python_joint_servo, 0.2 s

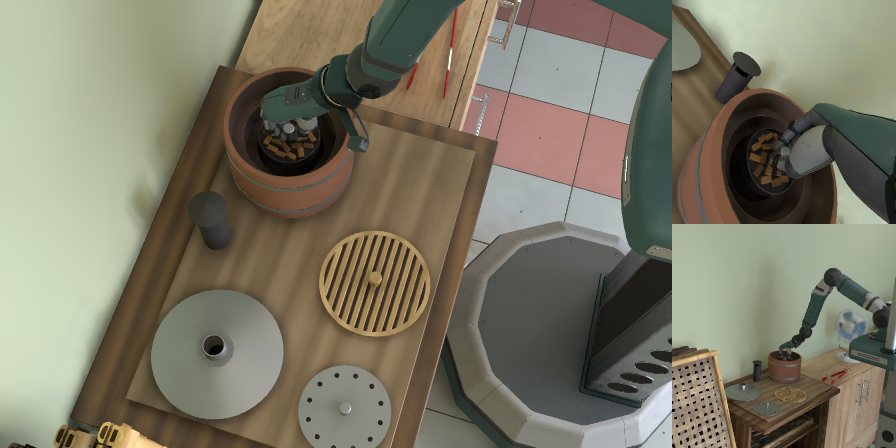R joints -5 55 108 -24 -6, 618 63 128, 7 -5 -100, 98 17 5, 6, tips 16 34 124, 22 55 125, 4 55 126. Torso joints 854. Camera 370 659 1331, 10 -36 -93, -96 -28 0
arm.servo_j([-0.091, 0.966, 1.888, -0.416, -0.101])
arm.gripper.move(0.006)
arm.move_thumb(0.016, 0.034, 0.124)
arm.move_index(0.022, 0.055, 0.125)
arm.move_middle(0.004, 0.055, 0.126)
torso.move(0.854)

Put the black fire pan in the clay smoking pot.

arm.servo_j([-0.092, 1.047, 1.841, -0.448, -0.097])
arm.gripper.move(0.000)
arm.move_thumb(0.015, 0.040, 0.122)
arm.move_index(0.021, 0.053, 0.124)
arm.move_middle(0.004, 0.051, 0.124)
